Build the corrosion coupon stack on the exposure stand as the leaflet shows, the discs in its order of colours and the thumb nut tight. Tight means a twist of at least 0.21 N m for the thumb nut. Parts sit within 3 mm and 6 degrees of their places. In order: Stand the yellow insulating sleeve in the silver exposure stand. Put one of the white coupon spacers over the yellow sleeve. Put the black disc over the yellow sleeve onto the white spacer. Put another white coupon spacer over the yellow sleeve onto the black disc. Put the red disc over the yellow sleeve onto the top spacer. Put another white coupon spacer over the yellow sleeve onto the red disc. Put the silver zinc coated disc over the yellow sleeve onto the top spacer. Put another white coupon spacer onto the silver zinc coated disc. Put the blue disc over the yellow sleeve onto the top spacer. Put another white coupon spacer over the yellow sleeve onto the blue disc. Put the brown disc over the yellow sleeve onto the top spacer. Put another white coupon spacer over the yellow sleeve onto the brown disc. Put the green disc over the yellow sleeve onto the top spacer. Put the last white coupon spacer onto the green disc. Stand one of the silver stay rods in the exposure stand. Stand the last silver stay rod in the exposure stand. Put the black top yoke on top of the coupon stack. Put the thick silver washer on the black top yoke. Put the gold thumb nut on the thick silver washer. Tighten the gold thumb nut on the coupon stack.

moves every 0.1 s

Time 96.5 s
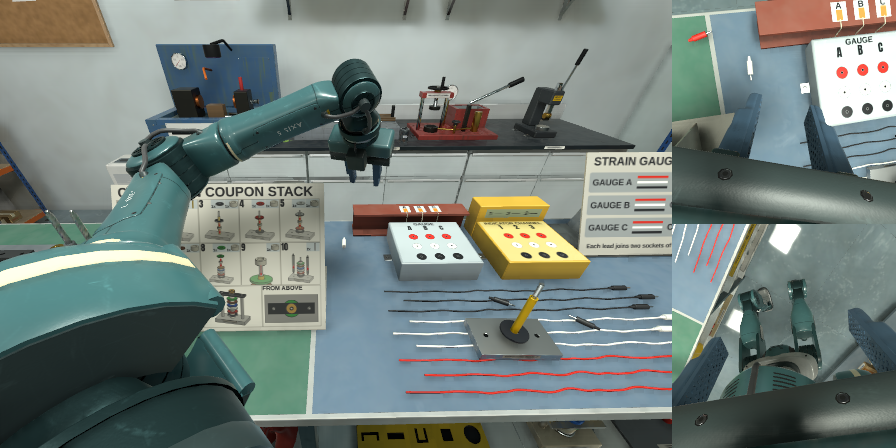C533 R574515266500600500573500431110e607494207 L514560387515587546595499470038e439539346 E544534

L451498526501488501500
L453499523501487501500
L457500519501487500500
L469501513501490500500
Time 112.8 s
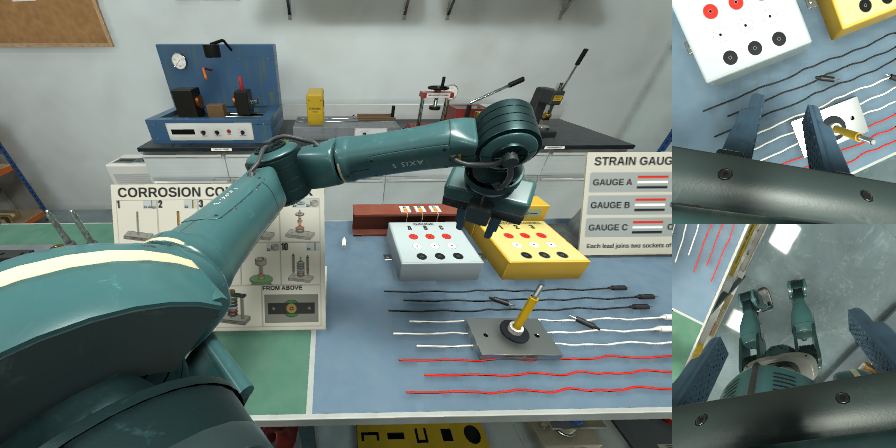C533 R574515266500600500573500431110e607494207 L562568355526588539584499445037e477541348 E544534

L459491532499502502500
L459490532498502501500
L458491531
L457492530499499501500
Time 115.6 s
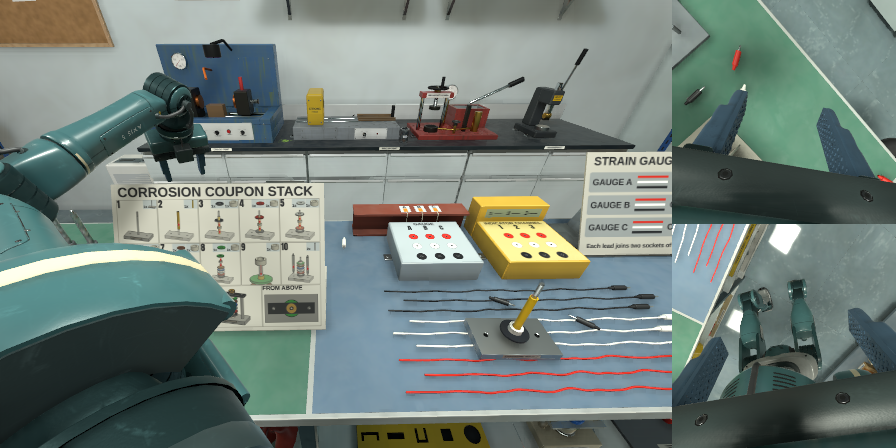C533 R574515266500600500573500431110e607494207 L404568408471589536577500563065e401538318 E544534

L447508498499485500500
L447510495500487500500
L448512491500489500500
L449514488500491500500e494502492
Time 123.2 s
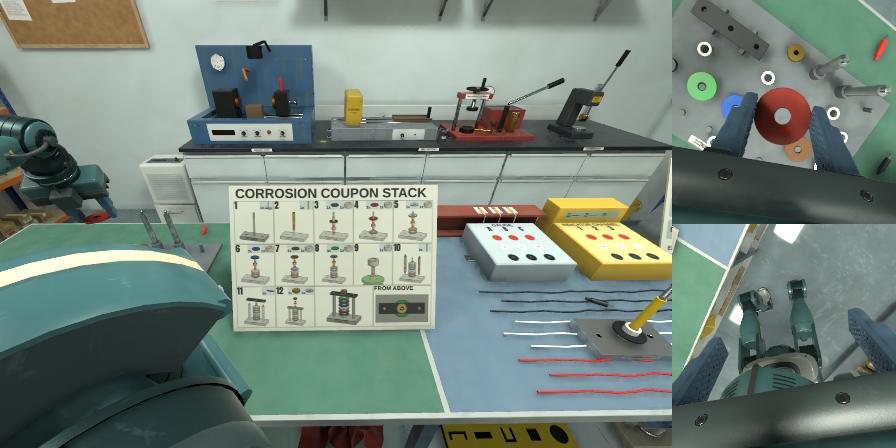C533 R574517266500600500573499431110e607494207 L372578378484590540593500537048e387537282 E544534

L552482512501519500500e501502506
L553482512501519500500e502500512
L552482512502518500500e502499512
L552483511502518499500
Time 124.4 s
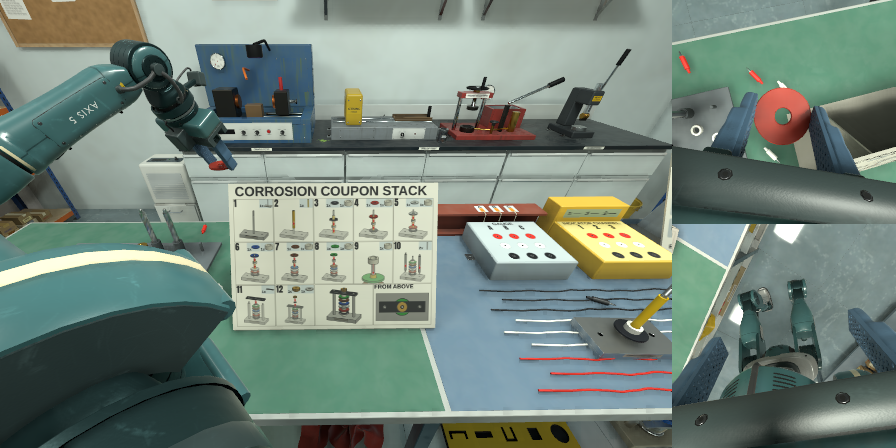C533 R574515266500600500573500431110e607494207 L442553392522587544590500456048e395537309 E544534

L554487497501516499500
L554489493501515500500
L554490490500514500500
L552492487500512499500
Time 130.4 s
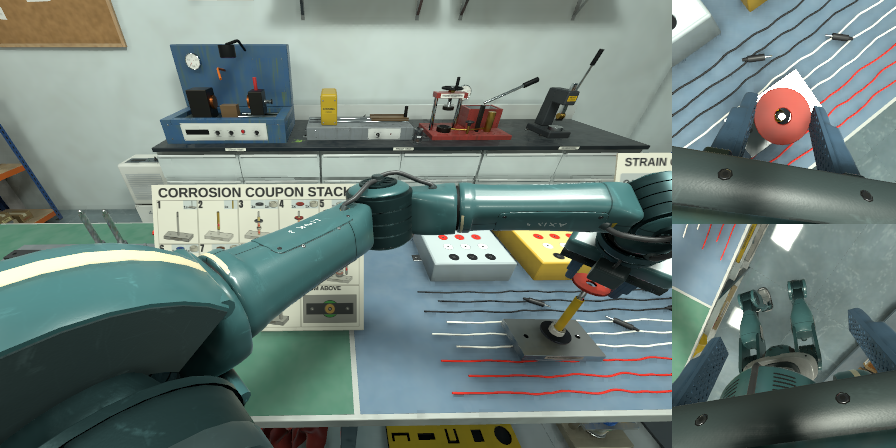C533 R574515266500600500573500431110e607494207 L608583333537586534567500426048e515547329 E544534

L500520499
L500522500
L500519500
L500516500
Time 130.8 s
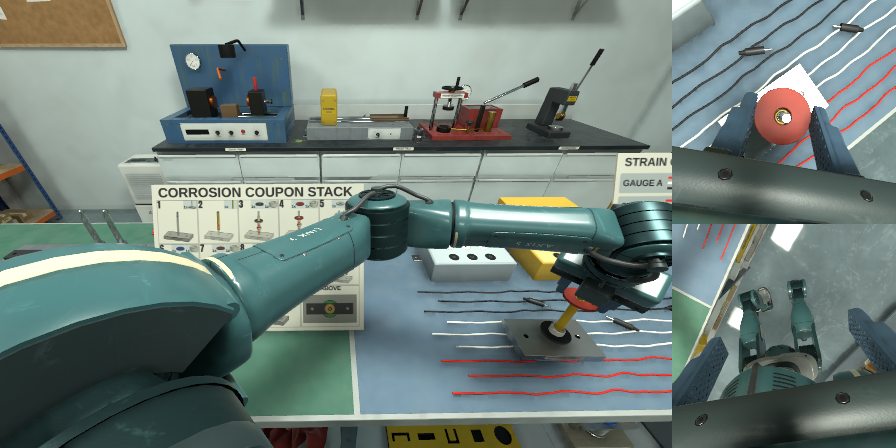C533 R574515266500600500573500431110e607494207 L609591333537586534567500426048e515551329 E544534

L500521500
L500529500
L500533499
L500533499
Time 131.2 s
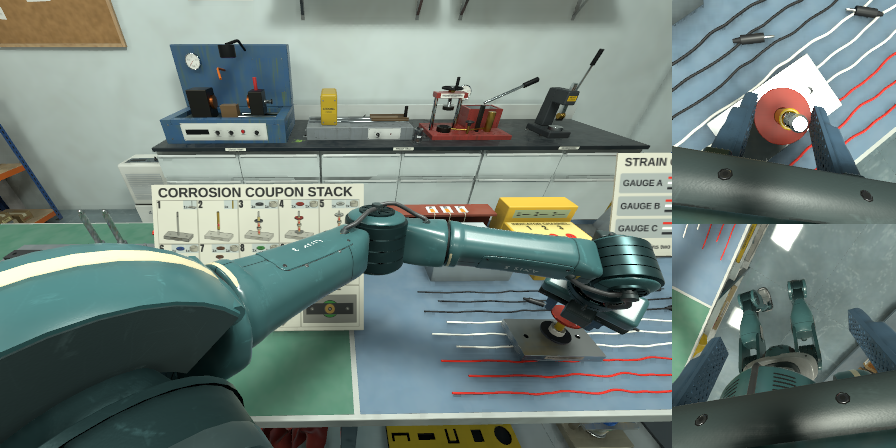C533 R574515266500600500573500431110e607494207 L609605333537587534567500426048e514557328 E544534

L500526500
L500517500500500500515
L499508500
L499502500
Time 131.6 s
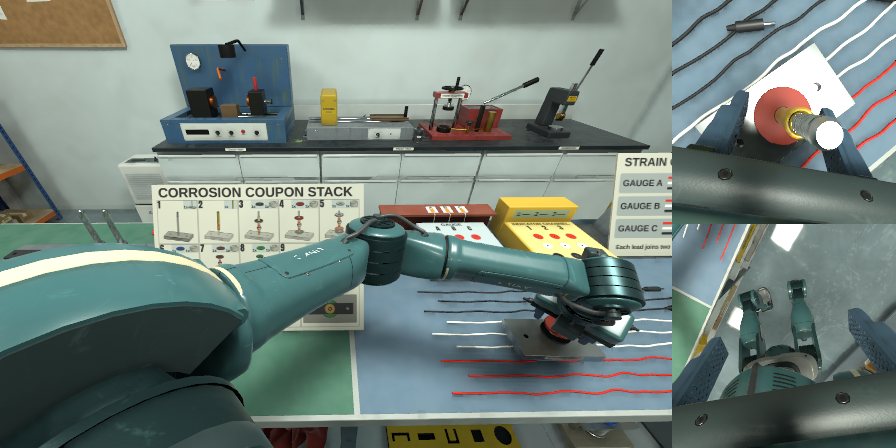C533 R574515266500600500573500431110e607494207 L609611333537586534567500426063e514561327 E544534

hold
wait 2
L500491500
L500480500
L500467501
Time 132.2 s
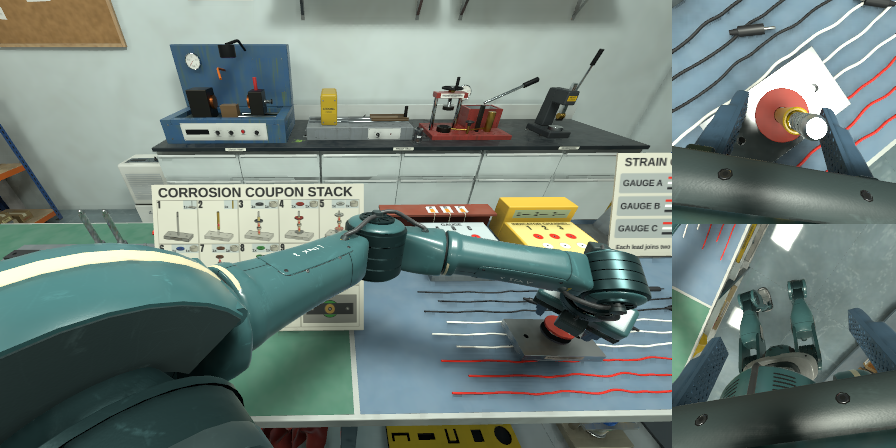C533 R574515266500600500573500431110e607494207 L609607333537586534567500426063e514559328 E544534

L500457501
L498450503
L493450506500499500500
L483457513500498500500
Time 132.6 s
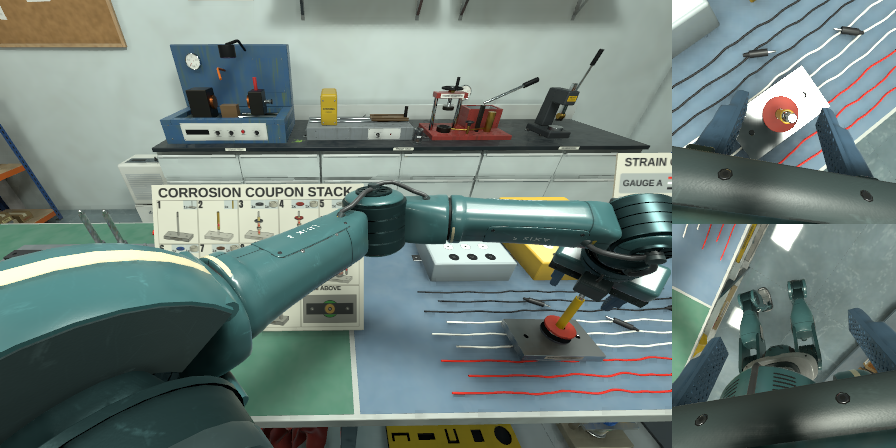C533 R574515266500600500573500431110e607494207 L607586334537586534568500426063e514549331 E544534

L473465522500497500500
L465476529500496501500
L461484532499496501500
L459487533499496500500
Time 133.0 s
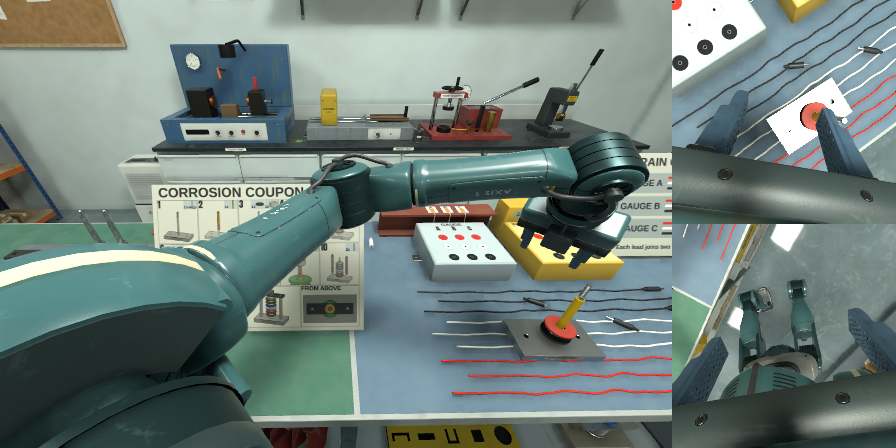C533 R574515266500600500573500431110e607494207 L592574345535587536571500430063e501545340 E544534

L458488533500496500500
L459489533500495501500
L459488534499495501500
L459488533499496501500
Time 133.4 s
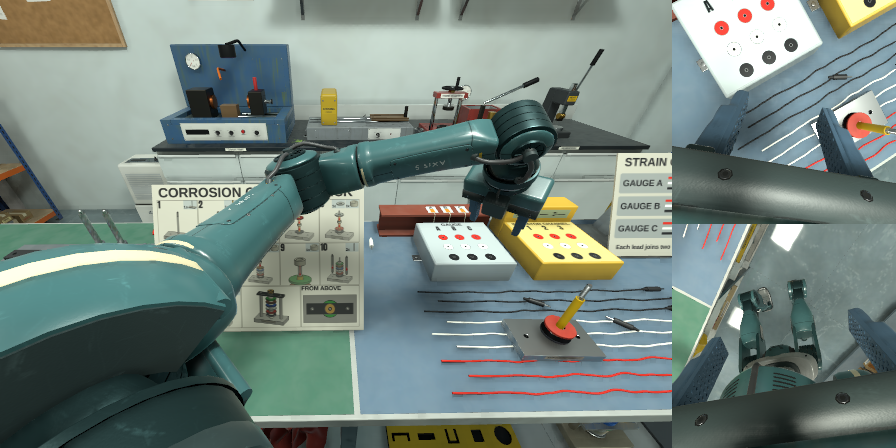C533 R574515266500600500573500431110e607494207 L574569360532587538576500435063e484543347 E544534

L459489533500495501500
L458490532500494501500
L456490531499494501500
L455491530499493500500
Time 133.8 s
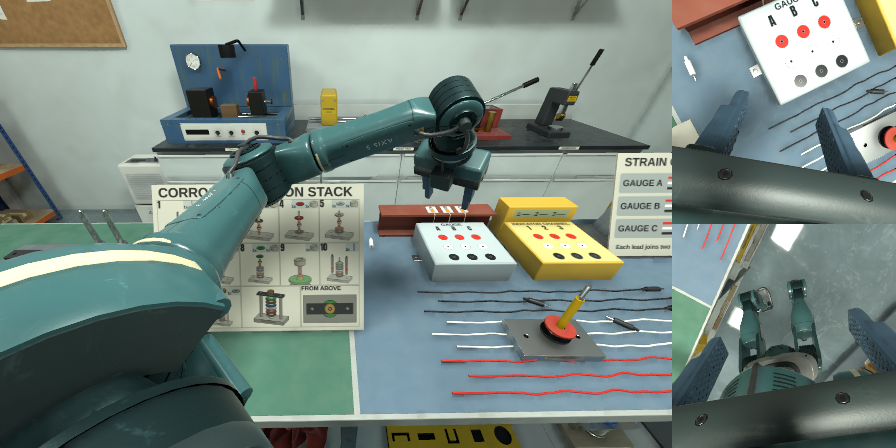C533 R574515266500600500573500431110e607494207 L554564374528587539581500442063e468542349 E544534

L454492528500492500475
L453494527500491501500
L452495526499491501500
L451497524499490501500
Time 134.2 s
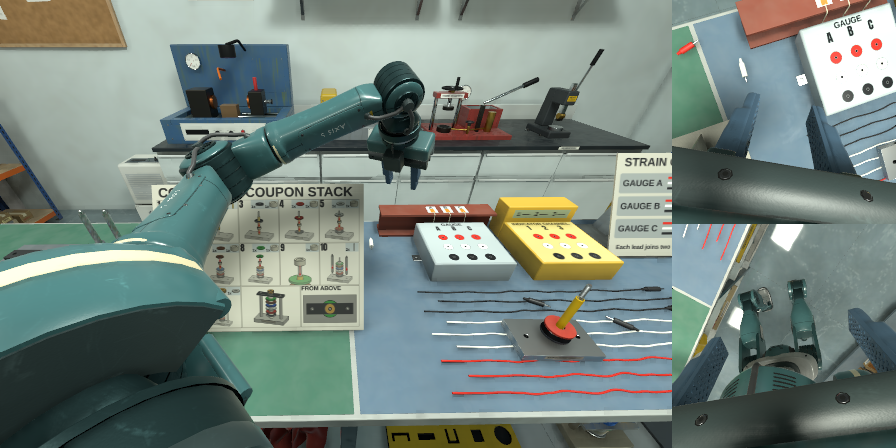C533 R574515266500600500573500431110e607494207 L533561386523588542588500453039e453542349 E544534

L450498522500489501500
L449499521500488500500
L448500520500486500500
L448501518499486501500
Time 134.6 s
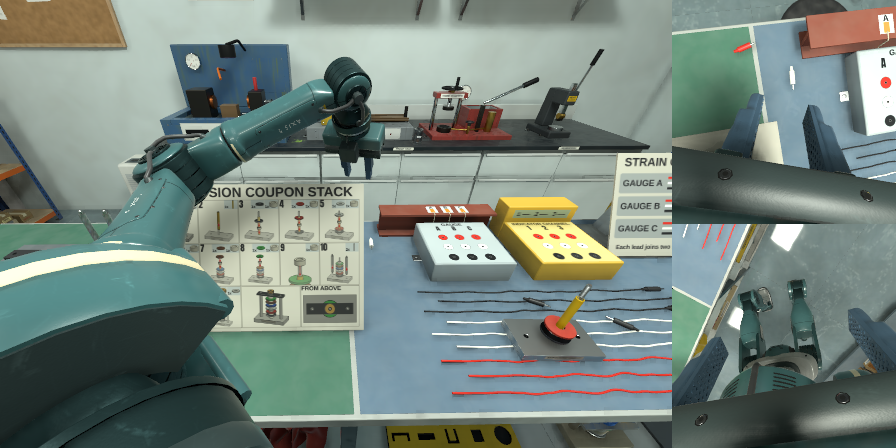C533 R574515266500600500573500431110e607494207 L511561396515588545595499470038e438542345 E544534

L447502516499486501500
L446502515500486500500
L446502513500486500500
L446502512500487501500
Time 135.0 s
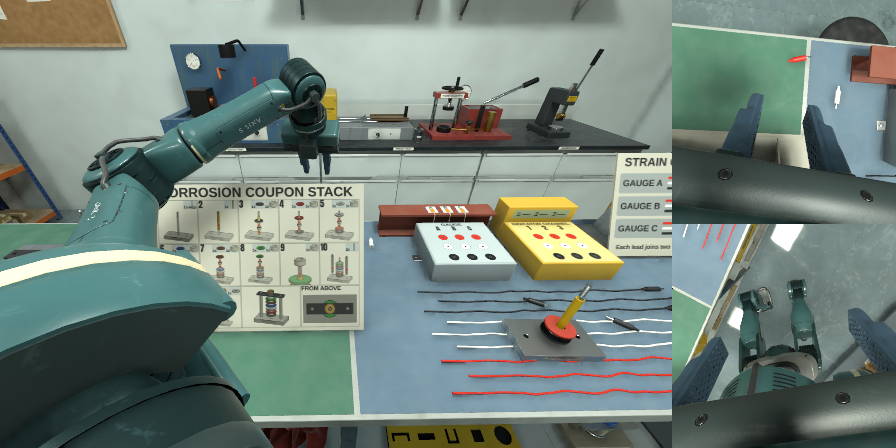C533 R574515266500600500573500431110e607494207 L487561402505588546600499491038e425541339 E544534

L446502511500487501500
L446502510500488500500
L446501508499489500500
L446501506500489500500
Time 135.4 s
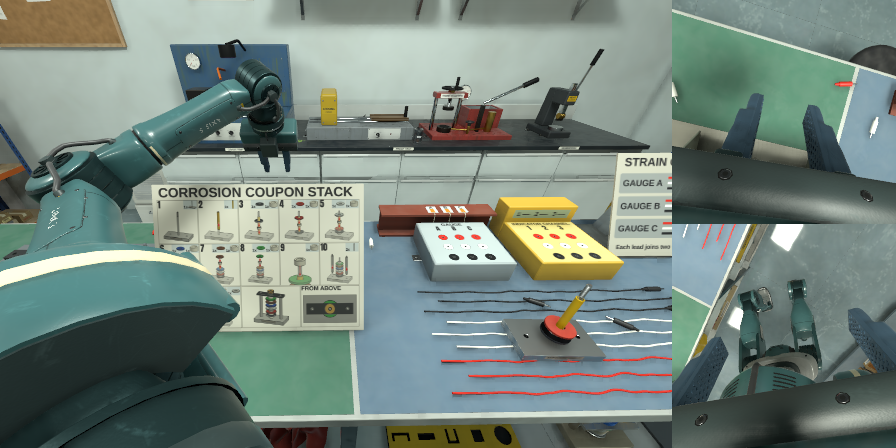C533 R574515266500600500573500431110e607494207 L462562406496589546600500509038e414540332 E544534

L446501505500489500500
L449501504500491500500
L454500503500492500500
L465500502500494501500
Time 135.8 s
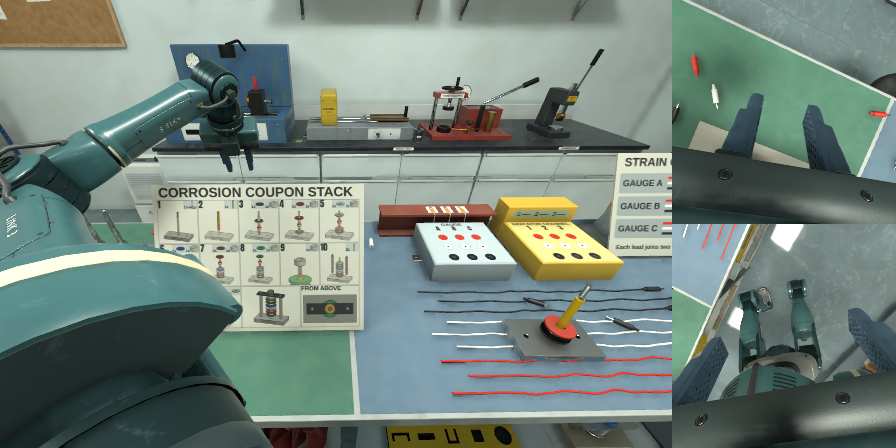C533 R574515266500600500573500431110e607494207 L440563408490589545597499524038e406538324 E544534

L476500501500496501500
L479501500500496500500
L474501499500495500500e492501492
L463502498500494500500e490502488
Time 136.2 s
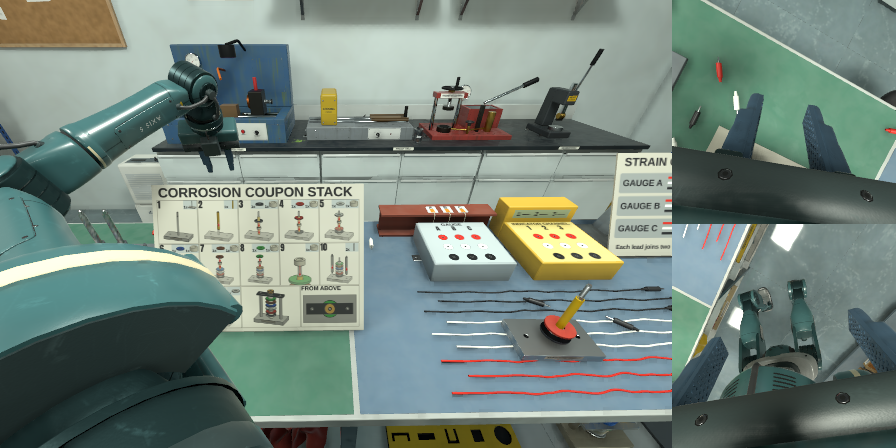C533 R574515266500600500573500431110e607494207 L428563408486589544595500530038e403538321 E544534

L453504496501491500500
L448506492501489501500
L447508489500488501500
L448511486500486500500
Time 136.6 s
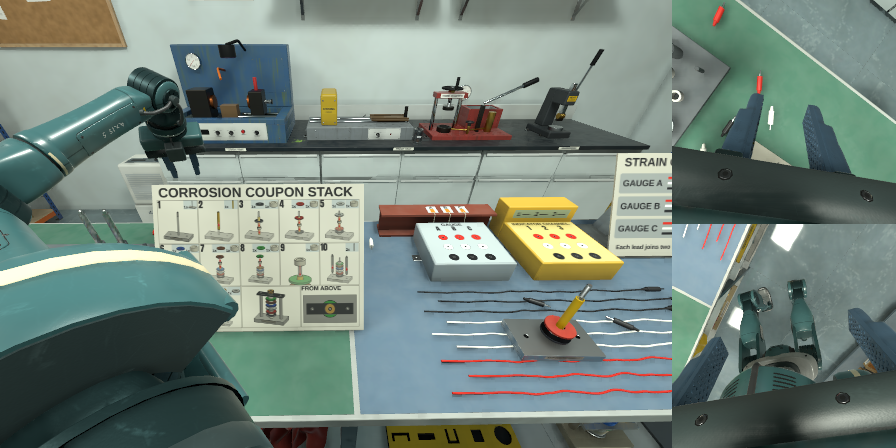C533 R574515266500600500573500431110e607494207 L406566405479588542589500545038e397537312 E544534

L449513484501485500500e488499479
L451516480501484501500e488501477
L453518477500484501500e490500479
L456520474500483501500e490500477
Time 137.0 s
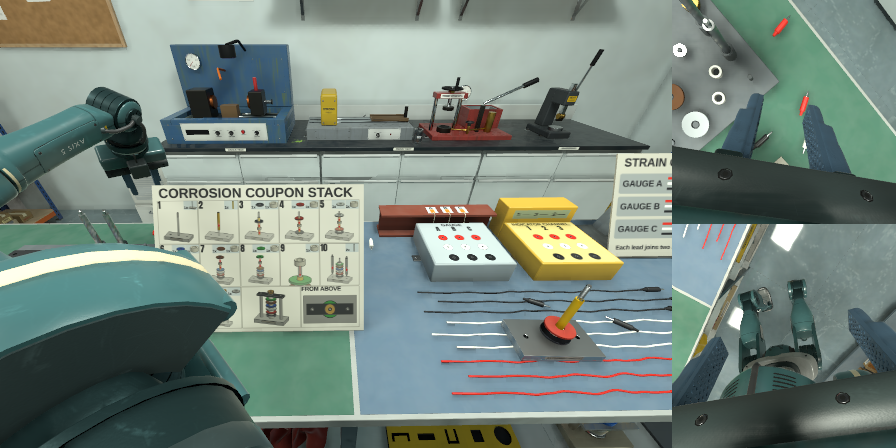C533 R574515266500600500573500431110e607494207 L384573396469588536576500565038e392537303 E544534

L457521471500482501500
L459522470501482500500
L459523469501482501500
L460522469500482501500e495504482
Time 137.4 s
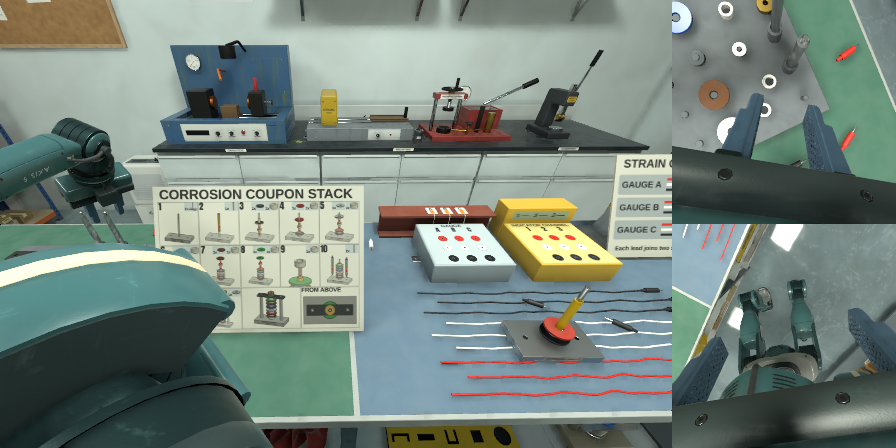C533 R574517266500600500573500431110e607494207 L366584383460587527555499583038e389537293 E544534

L460522469500482500500
L460523469500481500500
L461522469500481501500
L461522469500482501500e498507493
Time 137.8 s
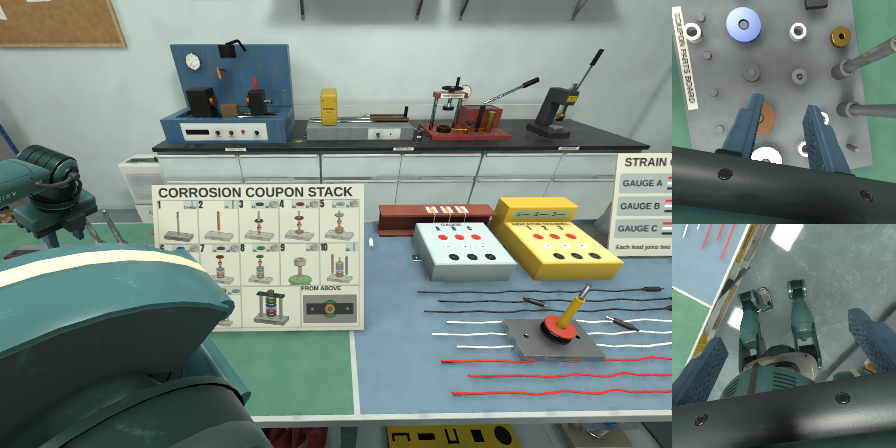C533 R574515266500600500573500431110e607494207 L348593369454587514529500596038e388538287 E544534

L461523469500482501500
L461523469500483501500
L461522470500484501500
L463521471500487501500e500513502
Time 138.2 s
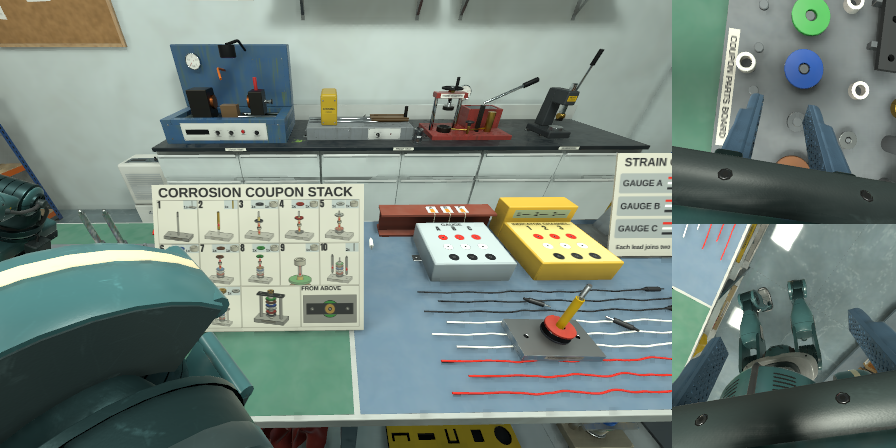C533 R574515266500600500573500431110e607494207 L330604355451587502503500600038e387542286 E544534

L466519474500492501500
L474514480500496500500
L483509487
L492504494
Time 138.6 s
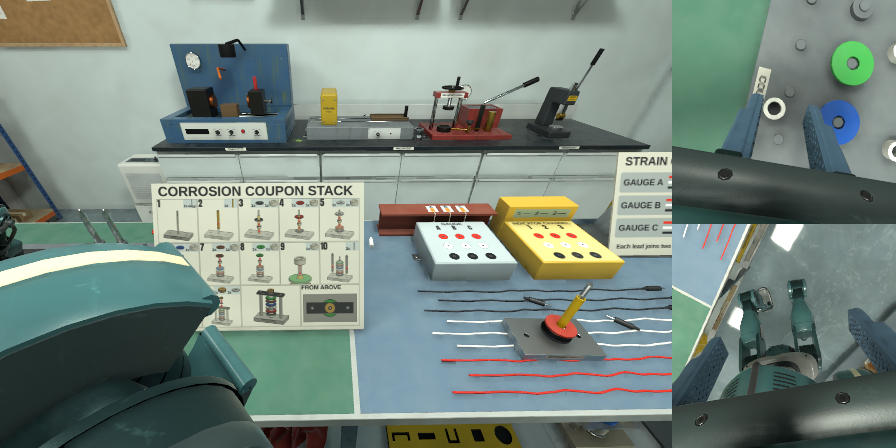C533 R574515266500600500573500431110e606494207 L319610346451587497494500600038e387545287 E544534

L498501498
hold
hold
L500509499
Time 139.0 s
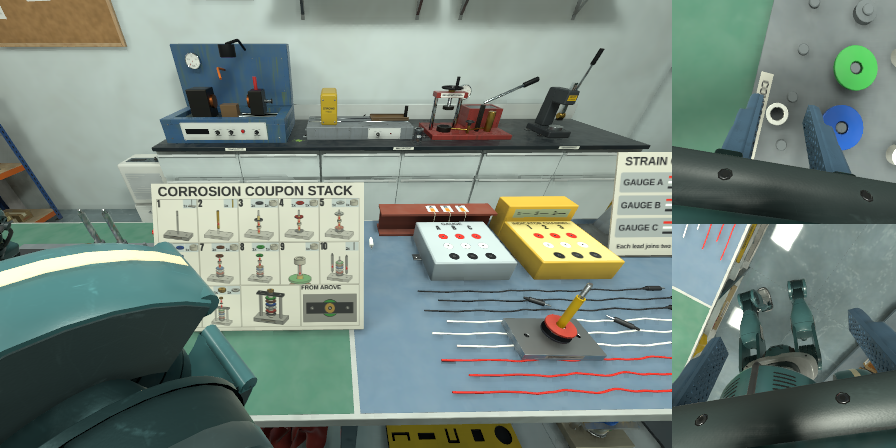C533 R574515266500600500573500431110e606494207 L318610345450587497495500600038e387546286 E544534

L500517498
L500520499
L500518500
L500510500
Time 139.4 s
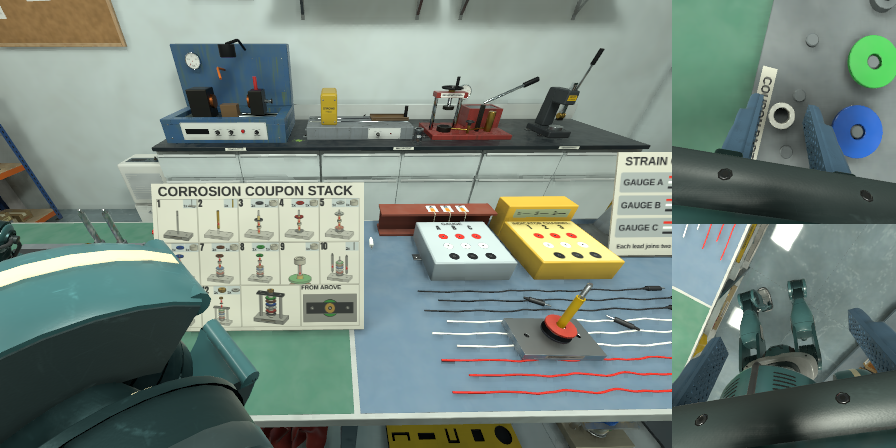C533 R574515266500600500573500431110e606494207 L318618345450587497495500600038e388549288 E544534

hold
L500500499
L500500500500500500476
hold
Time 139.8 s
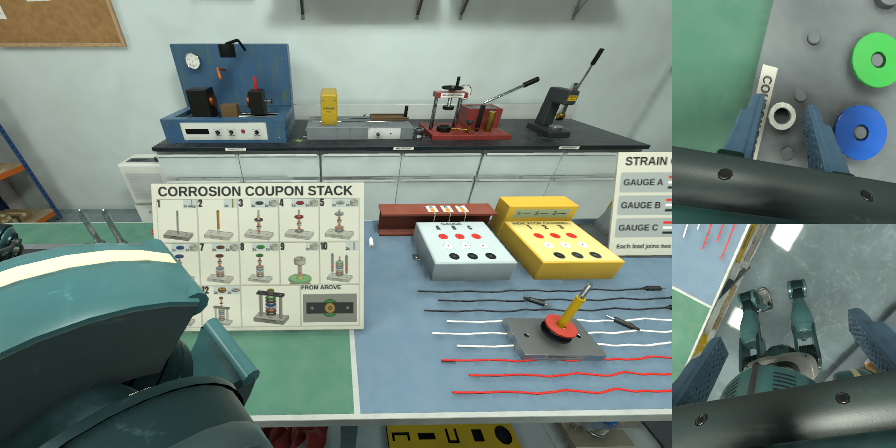C533 R574515266500600500573500431110e606494207 L318619345450587497495500600031e388550288 E544534

L500500500
hold
hold
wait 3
L500492500
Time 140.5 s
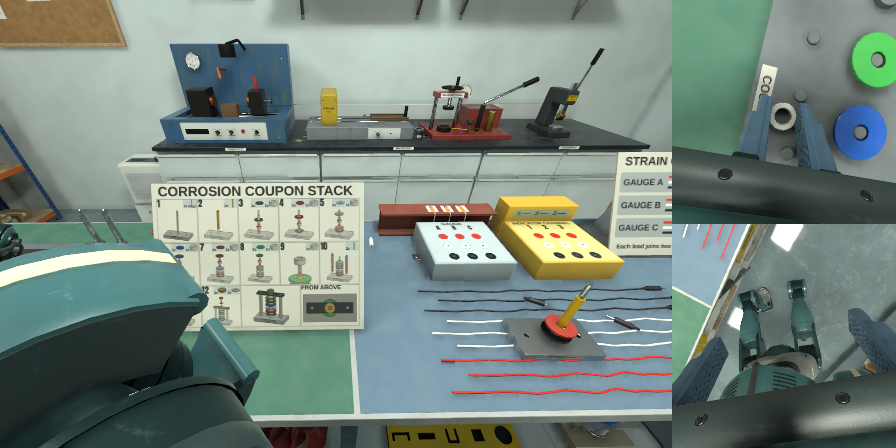C533 R574515266500600500573500431110e606494207 L318619344450587497495500600022e388550288 E544534

L500482500
L502472502
L505467506e499486495
L513470515500502500500e499488501
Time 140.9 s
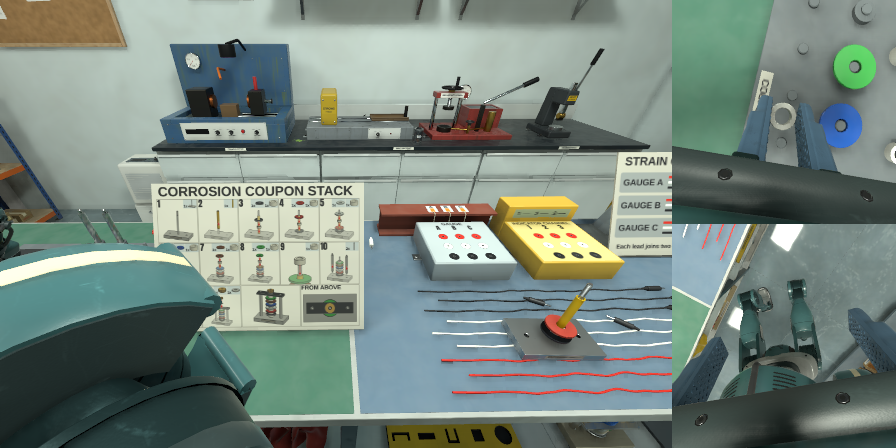C533 R574515266500600500573499431110e606494207 L319608346450587498495500600022e387544286 E544534

L522477525500503500500e501490506
L529481533500503500500
L533481537500504500500
L534481538500504500500
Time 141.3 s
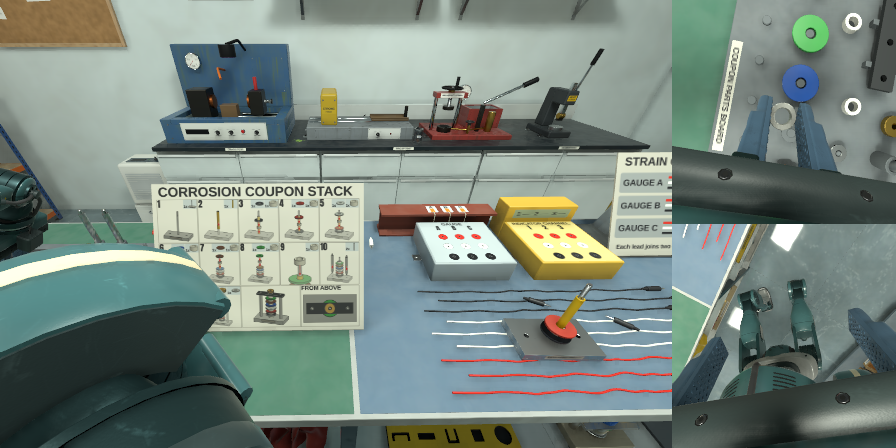C533 R574515266500600500573500431110e607494207 L331598359450587500500500600022e388540291 E544534

L534481539500504499500e507496525
L534481539500505499500e508499526
L535482538500505500500e510497524
L536483536500506500500e510498524
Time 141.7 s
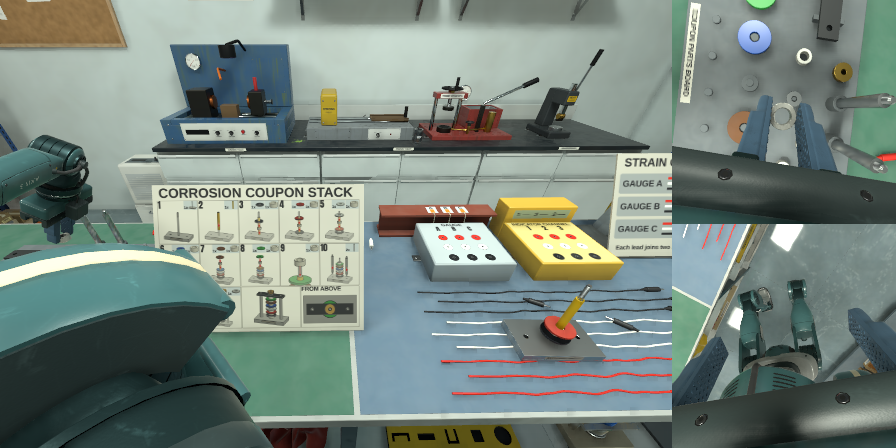C533 R574515266500600500573499431110e607494207 L346590376451587504507500600022e392538302 E544534

L539483535500507500500e511498522
L541483533500509500500e510499520
L543485530500510500500
L545486529500511499500
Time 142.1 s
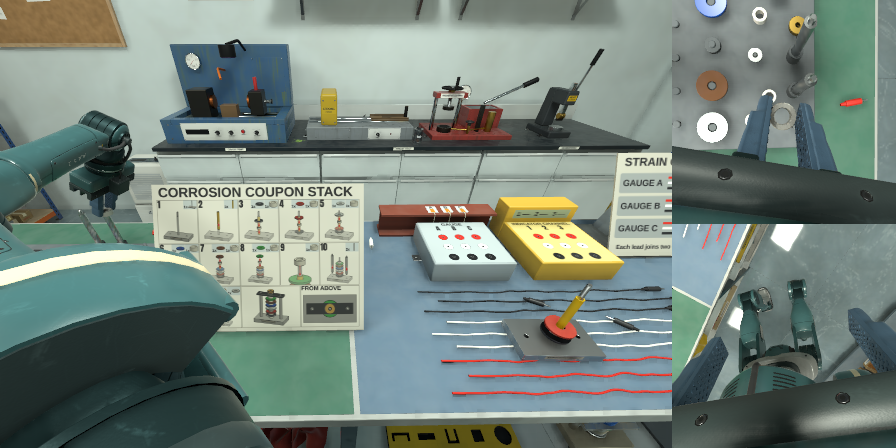C533 R574515266500600500573500431110e607494207 L364582391452587510520500598022e396538311 E544534

L546488526500512500500
L548489524500513500500
L550491522500514500500
L552492519500516500500
